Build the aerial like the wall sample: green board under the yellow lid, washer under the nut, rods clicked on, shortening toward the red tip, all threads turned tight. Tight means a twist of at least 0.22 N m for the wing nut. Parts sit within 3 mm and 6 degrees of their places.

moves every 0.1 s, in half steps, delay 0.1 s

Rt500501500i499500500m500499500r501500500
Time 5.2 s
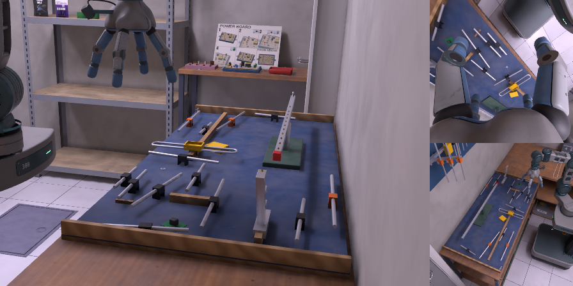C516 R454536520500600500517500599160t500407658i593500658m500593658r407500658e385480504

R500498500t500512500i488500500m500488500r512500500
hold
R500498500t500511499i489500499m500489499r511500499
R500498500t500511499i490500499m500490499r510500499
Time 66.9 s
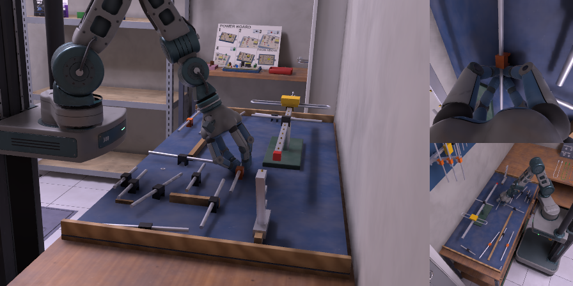C516 R520594538549586489455536582015t500483657i517500657m500517657r483500657e452477538

Rm500501500
hold
Rr499500500
Rt500499500m500501500
Rr499500500
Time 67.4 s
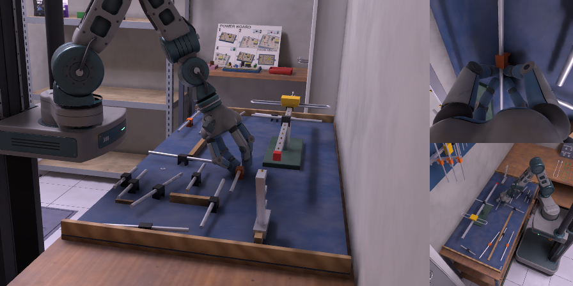C516 R520594538549586489455536582018t500481657i519500657m500519657r481500657e452477538

Ri501500500
hold
hold
R496492501
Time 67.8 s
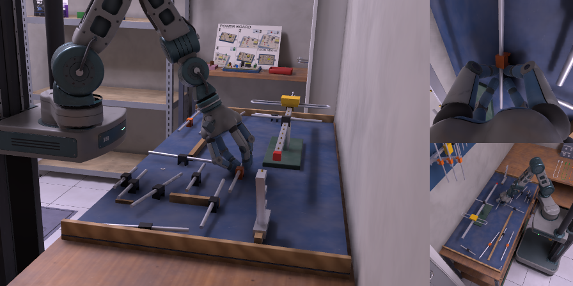C516 R520594538549586489455536582020t500481657i520500657m500519657r481500657e452477538

R489480502t500495500i504500500m500504500r495500500
R485470495504508499500t500487500i513500500m500513500r487500500
R485464485511516498500
R488464467519532496500e449492467
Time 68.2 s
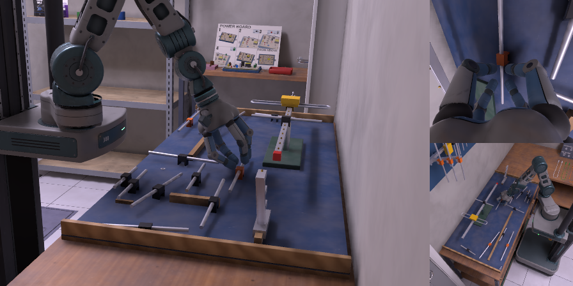C516 R518590538549586489459534584036t500472657i527500657m500527657r473500657e447475537

R493464452528548493500
R496464438534560493500
R502466431536564493500
R504468427538566493500
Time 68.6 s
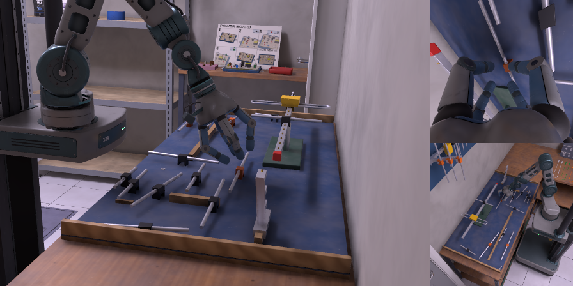C516 R516582527549586489494516599046t500468657i533500657m500532657r468500657e437473530

R503470425538566495500
R503470425537566499500
R503468425538568506500
R503466425537568509500
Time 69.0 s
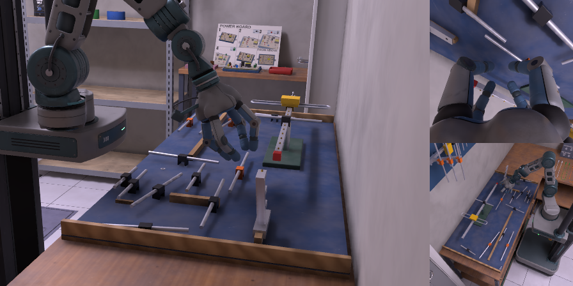C516 R517576511546588490543488590046t500468657i533500657m500532657r468500657e432472523

R503466425535568511500
R503466423533568511500
R503464423529570510500
R504466421526570511500
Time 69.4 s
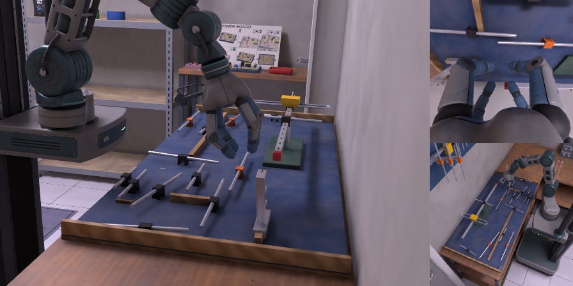C516 R517568495534594493581474552046t500468657i533500657m500532657r468500657e434472518

R506468422524570511500
R510470420522572511500
R512472419520572510500
R512476419518572510500
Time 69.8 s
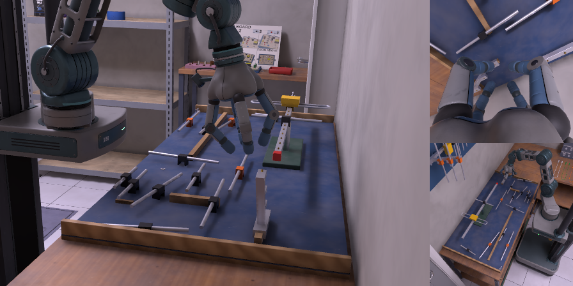C516 R518561478523597495597477499046t500468657i533500657m500532657r468500657e440475513

R514478419516574509500
R514478419515574509500
R516480420512572511500
R515486425510568512500
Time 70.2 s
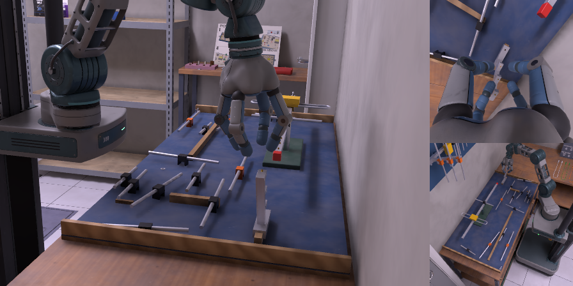C516 R521556458512599498580489440046t500468657i533500657m500532657r468500657e455483502

R515492436507560514500
R511500453504542513500
R510506471502526513500
R506506489
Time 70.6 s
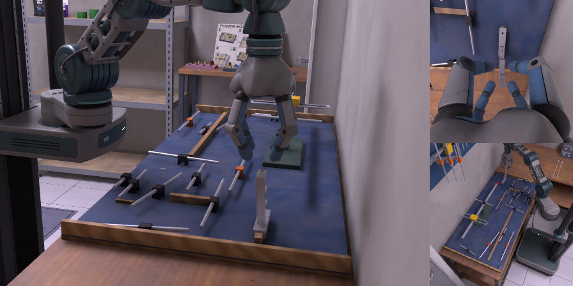C516 R522555448502600500557498418046t500468657i533500657m500532657r468500657e464493495

R505502497500504502500
hold
R502500500
R504502503500498500500
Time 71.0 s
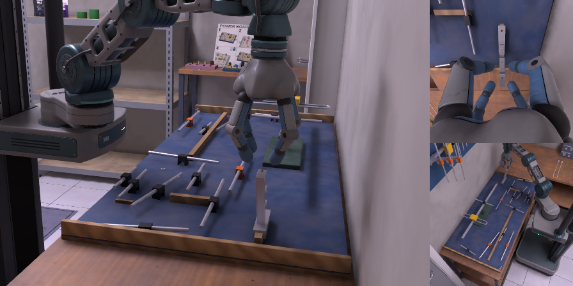C516 R523556447500600500554500416046t500468657i533500657m500532657r468500657e468497495

hold
R500502500
R500512498
R501528496e500510492
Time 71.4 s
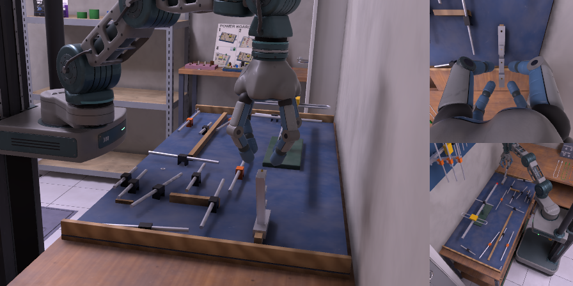C516 R523557447500600500555500416046t500468657i533500657m500532657r468500657e468497495

R502544498e498510491
R500554498e497506493
R500556500e495504495
R500552502
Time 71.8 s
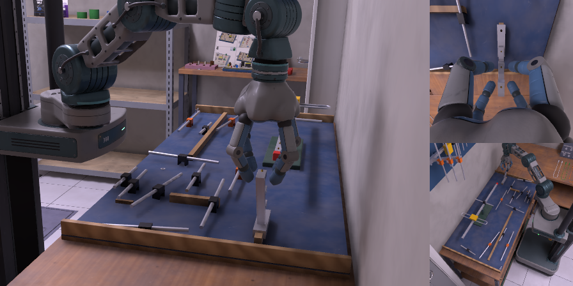C516 R523567447500600500555500416046t500468657i533500657m500532657r468500657e468499493

R500540500
R500524500
R500510500
R500502500
